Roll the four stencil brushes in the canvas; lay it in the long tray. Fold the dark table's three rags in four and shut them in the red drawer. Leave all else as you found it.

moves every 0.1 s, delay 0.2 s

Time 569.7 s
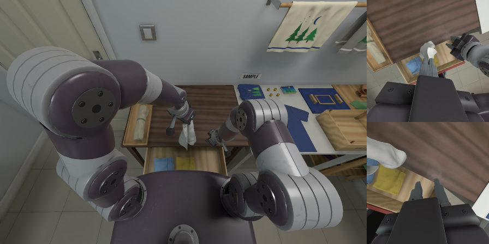C558 R542689341493594533576483563031e549569298 L505636338516595526585500448002e470532280 E500557

hold
hold
hold
hold
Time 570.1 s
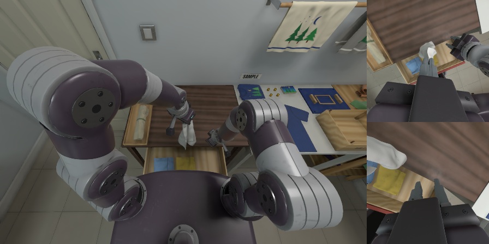C558 R542689341493594533576483563031e549569298 L505636338516595526585500448002e470532280 E500557

hold
hold
hold
hold
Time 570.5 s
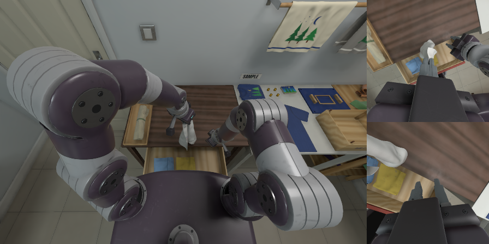C558 R542689341493594533576483563031e549569298 L505636338516595526585500448002e470532280 E500557

hold
hold
hold
hold
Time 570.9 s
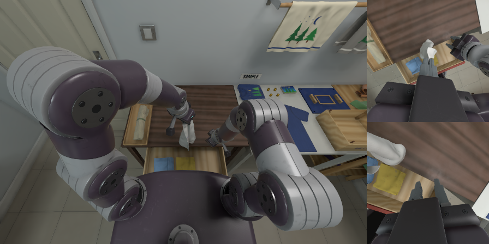C558 R542689341493594533576483563031e549569298 L505636338516595526585500448002e470532280 E500557

hold
hold
hold
hold
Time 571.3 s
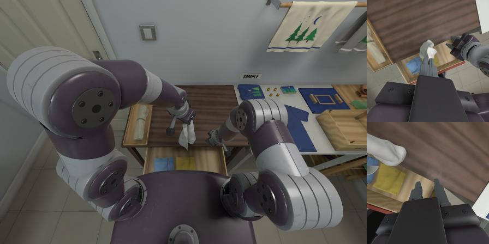C558 R542689341493594533576483563031e549569298 L505636338516595526585500448002e470532280 E500557

hold
hold
hold
hold
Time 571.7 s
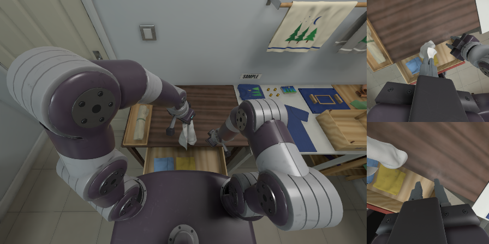C558 R542689341493594533576483563031e549569298 L505636338516595526585500448002e470532280 E500557

R499499500501501501500 L500498503
R498498501503502502504 L501497509501500499500
R498496502506503503500e500498503 L503496515502499499500e501500503
R497495503508505504503e500497506 L505494520504498498500e503503508
R497495504509506505500e500500506 L505493524504498498500
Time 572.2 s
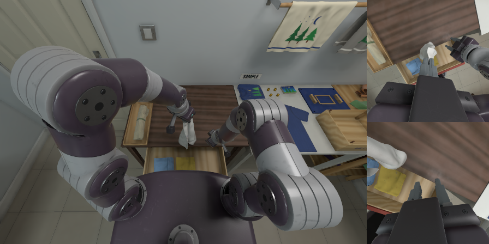C558 R542689341492593535577483562035e549569298 L505636339517595526585499448002e470532281 E500557

R496495505510506506503e500501506 L505493525504498498500e503500506
R497495504510506506500e500502506 L505493526505497498500
R497494504510506506504e499503507 L506493526505497498500e501502506
R497494504510506506500 L506492526504498497500
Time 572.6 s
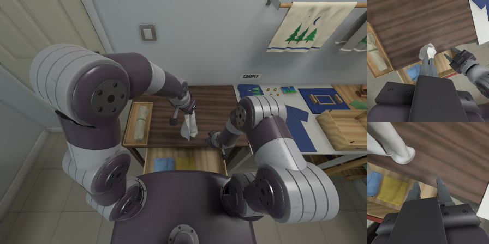C558 R541687343489588547583482553041e548569300 L507634349518593531587500450002e471534285 E500557

R496494505511506506500 L505492526504498497500
R494493506511506506500 L505493526504498498500
R493493507510505506500e497508503 L505494524504498498500
R491493508510503507500e496509508 L505495524504498498500
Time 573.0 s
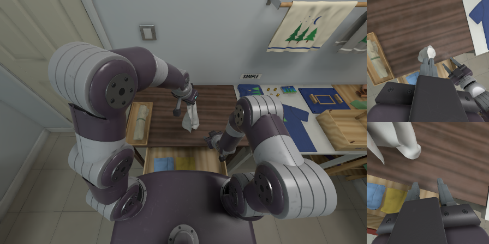C558 R539684345486578562589483542045e548570301 L510630362520590538589499454002e473536290 E500557

R489493510511502508500e497511510 L504496524504498498500
R488493511511502508500 L503496524504498499500
R487493512511501508500 L503496523503499499500
R487492512511501508500e494513509 L504496522503499498500
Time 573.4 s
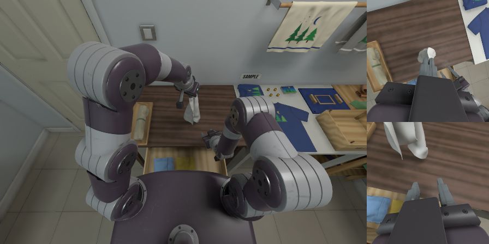C558 R536682348483568571592486536045e546574304 L511629371521588542590500456002e474539295 E500557

R487492511511501508500e493513511 L504496522504498498500
R487492512511501508500 L504497523504498499500
R488492511510501507500 L503497523503498499500
R489492511510501507500e492514509 L503496522503499498500
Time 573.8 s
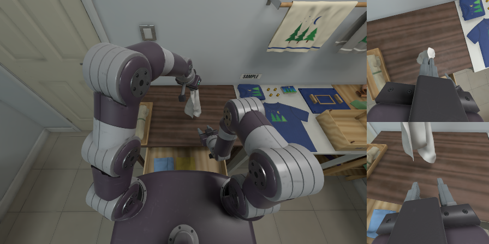C558 R530679354477552582595493531045e544578307 L513627382521586547591500459002e476541300 E500557

R489493509510501507500 L503496519503499498500
R491494507508501506500 L503497515
R494495505505501504500 L502498510502499499500
L501498504
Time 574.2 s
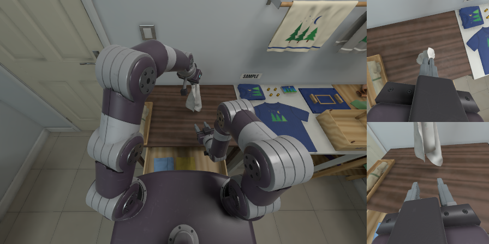C558 R525676359473538589596499529045e541584309 L514626392522584550592499460002e477545305 E500557

R499499499501500500500 L500499500501500500500
hold
hold
hold
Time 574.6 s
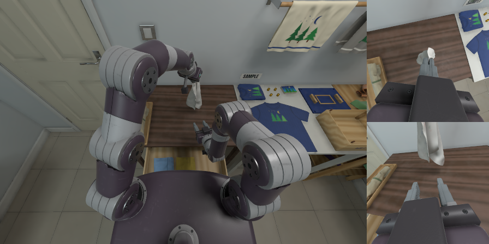C558 R524675360473535590596500529045e539586310 L515626394522583551592500461002e478547307 E500557

hold
hold
hold
hold
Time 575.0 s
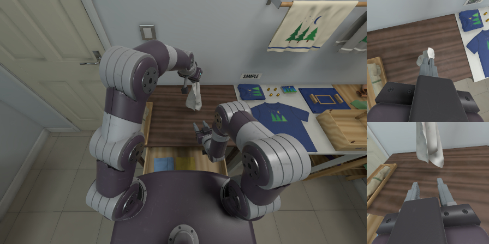C558 R524675360473535590596500529045e539586310 L515626394522583551592500461002e478547307 E500557

hold
hold
hold
hold
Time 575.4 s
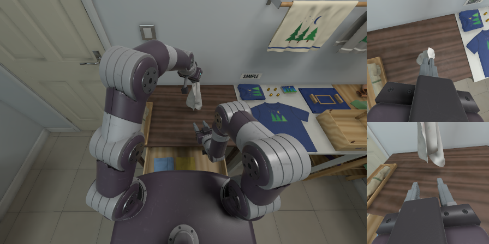C558 R524675360473535590596500529045e539586310 L515626394522583551592500461002e478547307 E500557

hold
hold
hold
hold
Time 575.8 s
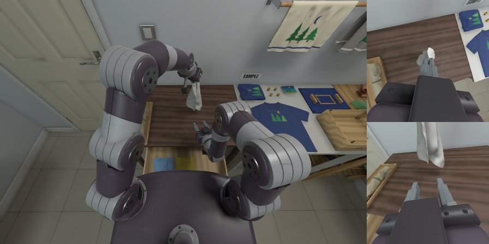C558 R524675360473535590596500529045e539586310 L515626394522583551592500461002e478547307 E500557

hold
hold
R498499505501500500500
R496499511503500501500
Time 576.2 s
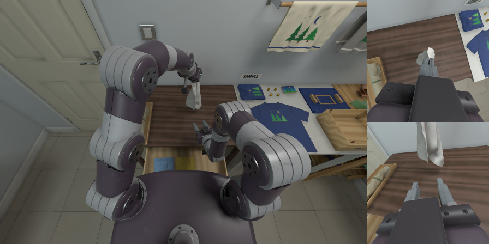C558 R524675360473535590596500529045e539586310 L515626394522583551592500461002e478547307 E500557

R494499520504500501500
R493499526505500501497
R492498530506500501500
R492498530506500502500
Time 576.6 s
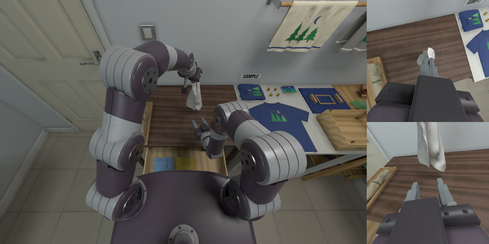C558 R523675365473531591596500529045e539588311 L515626394522583551592500461002e478547307 E500557

R492499528505500502500
R493499526504500501500
R494499523
R494500521501500500497
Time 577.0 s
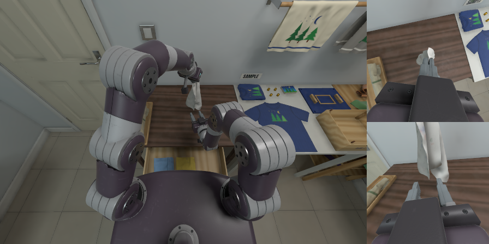C558 R519675377472523593596501529042e538593315 L515626394522583551592500461002e478547307 E500557

R494500519
R495500516
R496499512
R497499508
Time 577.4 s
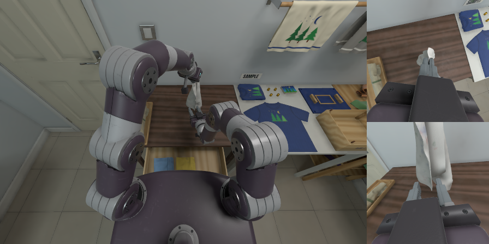C558 R516675387472521594596500529039e537596318 L515626394522583551592500461002e478547307 E500557

R499500503
hold
hold
hold
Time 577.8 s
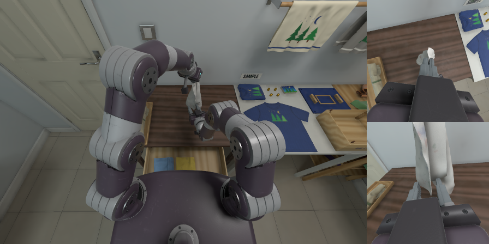C558 R515676391472521594596500529039e536597319 L515626394522583551592500461002e478547307 E500557

hold
hold
R499499499500500500461
hold
hold
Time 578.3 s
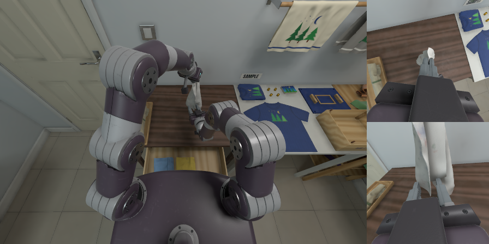C558 R515676391472521594596500529036e537597319 L515626394522583551592500461002e478547307 E500557

hold
R500499499
hold
hold
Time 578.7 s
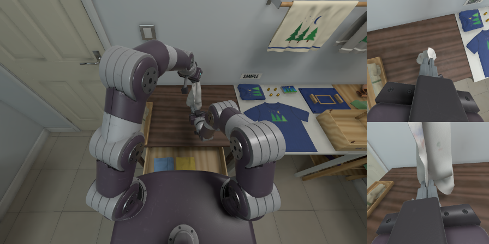C558 R515676391472521594596500529006e536597319 L515626394522583551592500461002e478547307 E500557

hold
hold
hold
hold
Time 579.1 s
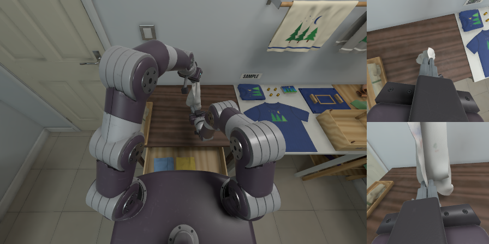C558 R515676391472521594596500529006e536597319 L515626394522583551592500461002e478547307 E500557

hold
hold
hold
hold
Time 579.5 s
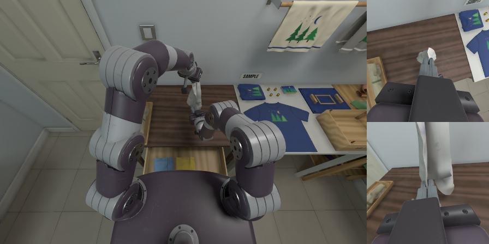C558 R515676391472521594596500529006e536597319 L515626394522583551592500461002e478547307 E500557

hold
hold
hold
hold
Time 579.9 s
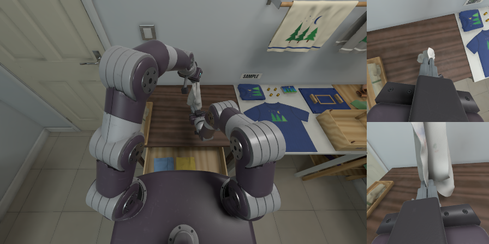C558 R515676391472521594596500529006e537597319 L515626394522583551592500461002e478547307 E500557

hold
hold
hold
hold
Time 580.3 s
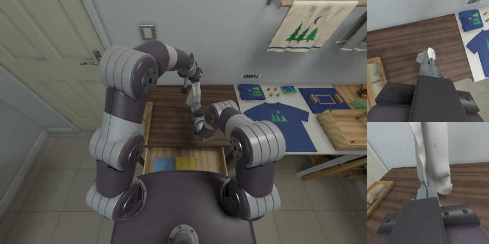C558 R515676391472521594596500529006e536597319 L515626394522583551592500461002e478547307 E500557

hold
hold
hold
hold
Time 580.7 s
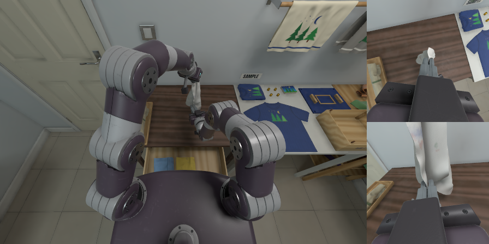C558 R515676391472521594596500529006e536597319 L515626394522583551592500461002e478547307 E500557

hold
hold
hold
hold
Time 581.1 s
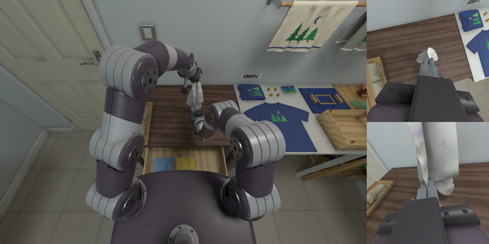C558 R515676391472521594596500529006e536597319 L515626394522583551592500461002e478547307 E500557

hold
hold
hold
hold
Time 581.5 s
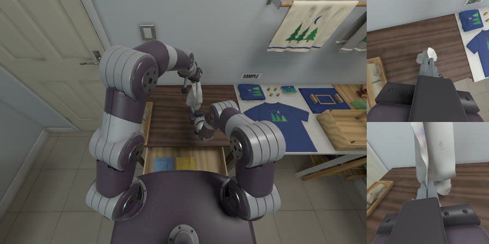C558 R515676391472521594596500529006e536597319 L515626394522583551592500461002e478547307 E500557

hold
hold
hold
hold
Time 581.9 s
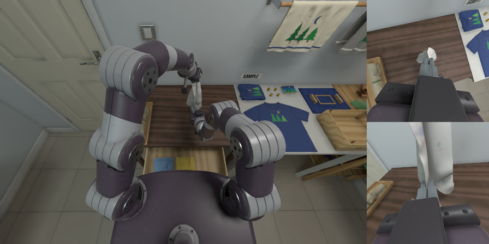C558 R515676391472521594596500529006e537597319 L515626394522583551592500461002e478547307 E500557

hold
hold
hold
hold
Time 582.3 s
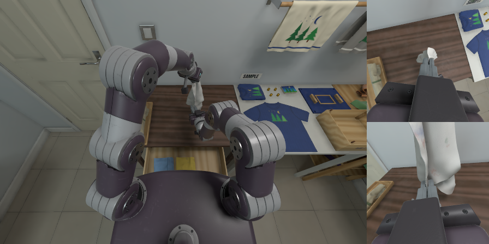C558 R515676391472521594596500528006e536597319 L515626394522583551592500461002e478547307 E500557

hold
hold
hold
hold
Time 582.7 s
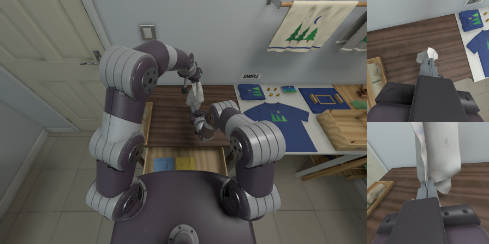C558 R515676391472521594596500529006e537597319 L515626394522583551592500461002e478547307 E500557

hold
hold
hold
hold
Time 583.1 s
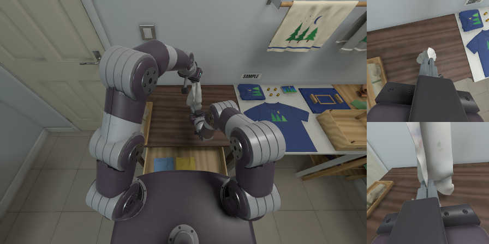C558 R515676391472521594596500529006e536597319 L515626394522583551592500461002e478547307 E500557

hold
hold
hold
hold
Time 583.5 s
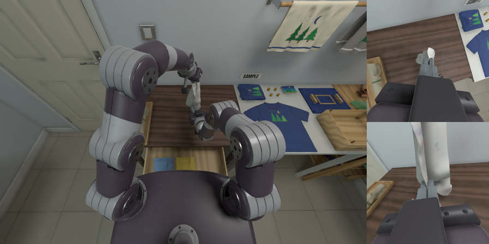C558 R515676391472521594596500529006e536597319 L515626394522583551592500461002e478547307 E500557

hold
hold
hold
hold
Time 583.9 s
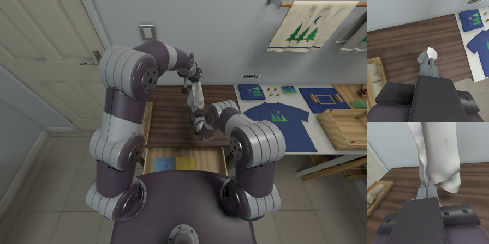C558 R515676391472521594596500529006e536597319 L515626394522583551592500461002e478547307 E500557

hold
hold
hold
hold
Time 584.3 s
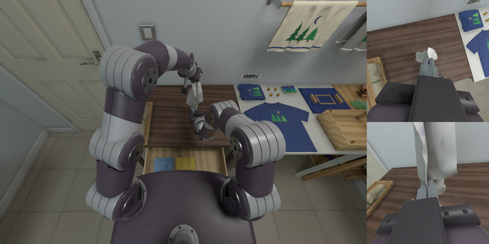C558 R515676391472521594596500529006e536597319 L515626394522583551592500461002e478547307 E500557

hold
hold
hold
hold
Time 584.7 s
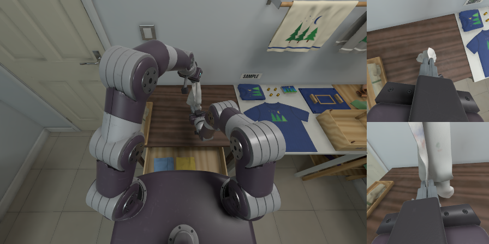C558 R515676391472521594596500529006e536597319 L515626394522583551592500461002e478547307 E500557

hold
hold
hold
hold
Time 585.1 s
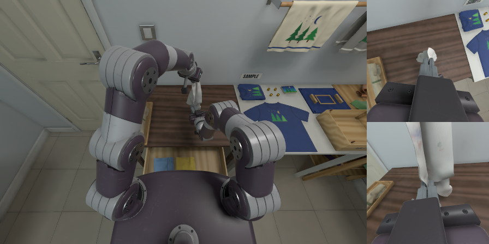C558 R515676391472521594596500529006e536597319 L515626394522583551592500461002e478547307 E500557

hold
hold
hold
hold
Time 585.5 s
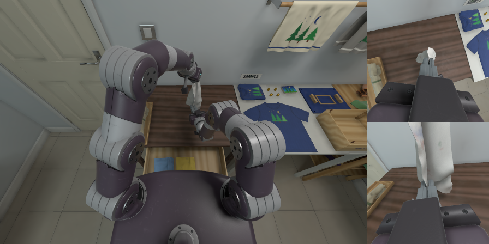C558 R515676391472521594596500529006e537597319 L515626394522583551592500461002e478547307 E500557

hold
hold
hold
hold
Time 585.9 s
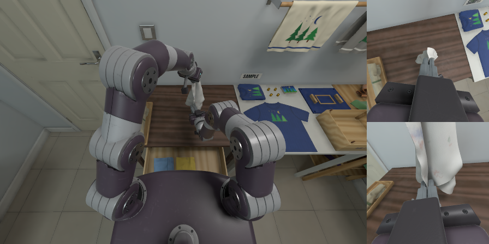C558 R515676391472521594596500529006e536597319 L515626394522583551592500461002e478547307 E500557

hold
hold
hold
hold
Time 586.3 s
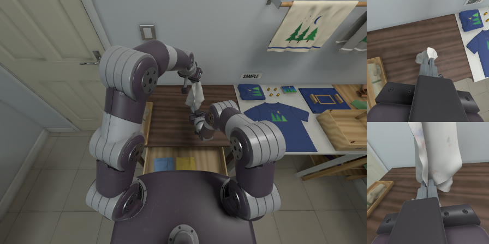C558 R515676391472521594596500529006e536597319 L515626394522583551592500461002e478547307 E500557

hold
hold
hold
hold
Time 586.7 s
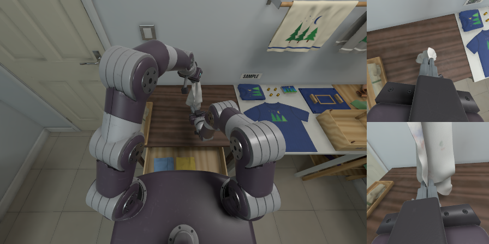C558 R515676391472521594596500529006e536597319 L515626394522583551592500461002e478547307 E500557

hold
hold
hold
hold
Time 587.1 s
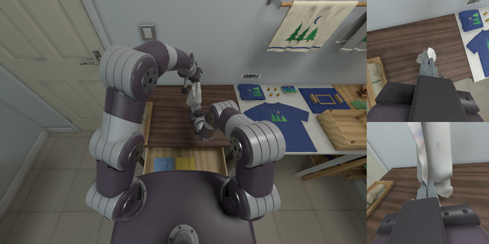C558 R515676391472521594596500529006e536597319 L515626394522583551592500461002e478547307 E500557

hold
hold
hold
hold
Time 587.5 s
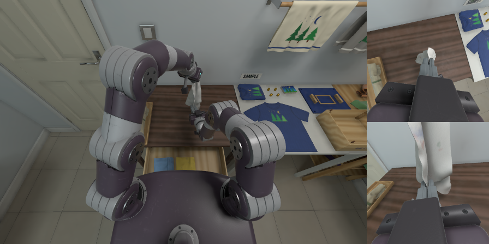C558 R515676391472521594596500529006e536597319 L515626394522583551592500461002e478547307 E500557

hold
hold
hold
hold
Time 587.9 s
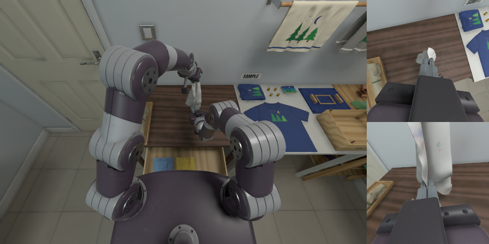C558 R515676391472521594596500529006e536597319 L515626394522583551592500461002e478547307 E500557

hold
hold
hold
R501497498498500499500 L497499497499499500500
R503495496495501499500 L494500496499497499500
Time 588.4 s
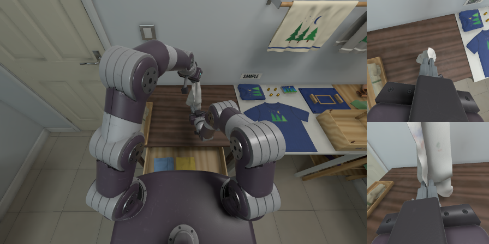C558 R515676391472521594596500529006e536597319 L515626394522583551592500461002e478547307 E500557

R506493494491501498500 L490500493498495499500
R507491492488501497500 L486501492498494498500
R509489491486501496500 L484502490497493498500
R510489491485502496500 L483503490496492498500
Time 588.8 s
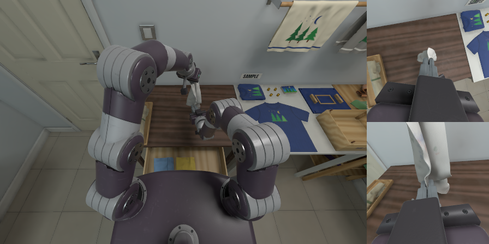C558 R516674390473528592596501528006e537592318 L513627392521584550593498464002e477546306 E500557

R510489490484502496500 L483502490496492499500
R509489490484502496500 L483503490496492498500
R509488489484502496500 L484503489496492498500
R507488489484501496500 L484503489496491498500
